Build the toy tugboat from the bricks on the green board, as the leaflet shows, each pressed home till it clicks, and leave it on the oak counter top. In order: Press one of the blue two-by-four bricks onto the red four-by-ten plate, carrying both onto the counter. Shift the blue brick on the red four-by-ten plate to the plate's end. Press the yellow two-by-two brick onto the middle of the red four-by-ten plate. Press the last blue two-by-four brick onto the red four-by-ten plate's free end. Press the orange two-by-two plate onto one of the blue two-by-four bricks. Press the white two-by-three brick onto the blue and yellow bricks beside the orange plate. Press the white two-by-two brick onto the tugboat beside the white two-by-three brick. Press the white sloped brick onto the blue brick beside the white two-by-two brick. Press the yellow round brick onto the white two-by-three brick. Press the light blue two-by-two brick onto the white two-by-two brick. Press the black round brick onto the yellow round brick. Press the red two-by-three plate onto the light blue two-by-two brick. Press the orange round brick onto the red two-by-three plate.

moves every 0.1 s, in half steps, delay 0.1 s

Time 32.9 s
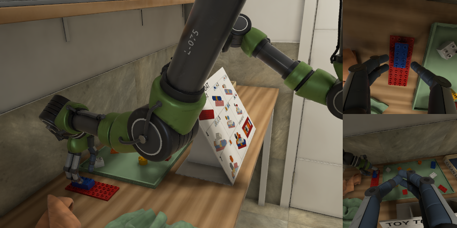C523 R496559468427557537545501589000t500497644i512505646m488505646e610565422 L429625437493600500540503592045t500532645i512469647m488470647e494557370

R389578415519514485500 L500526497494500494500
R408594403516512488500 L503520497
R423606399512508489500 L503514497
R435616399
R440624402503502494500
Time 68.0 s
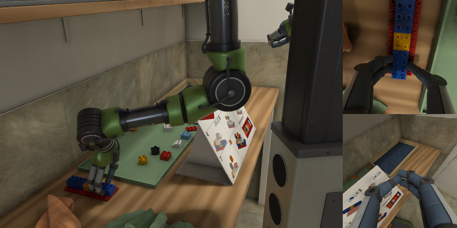C523 R593546521469556577594506533000t500496645i512504646m488505646e634553406 L445632430481598501539507592025t500521644i512479646m488479646e532554416

L500502500t500493498i500505499m500506499
L500500500t500501500i500499500m500499500
L500498498t500502500i500498500m500498500
L500486498t500503500i500497500m500497500
L500474498t500504500i500496500m500496500
L500464500t500507501i500494500m500493500
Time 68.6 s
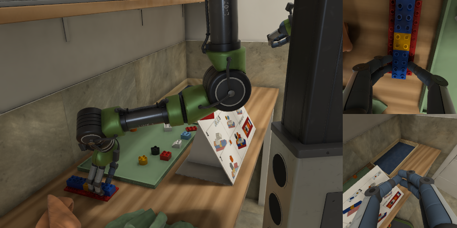C523 R592546521469556577594506533000t500496645i512504646m488505646e634553406 L444631430481598501539507592031t500524644i512476646m488477646e532554416

L502464500
L502474500i500496500
hold
L500494498
hold
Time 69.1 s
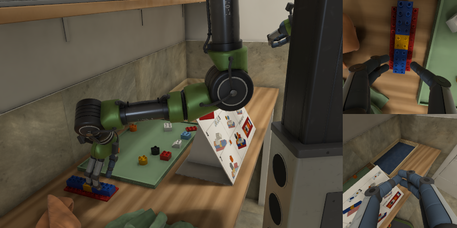C523 R593546521469556577594506533000t500496645i512504646m488505646e634552406 L445625430481598501539507592044t500531645i512470646m488470646e533553416

Lt500501500
hold
Lt500503501i500498501m500497501
Lt500513503i500487503m500487503
Lt500524504i500472503m500477503
Lt500537500i500467501m500464500
Li500469497m500468497
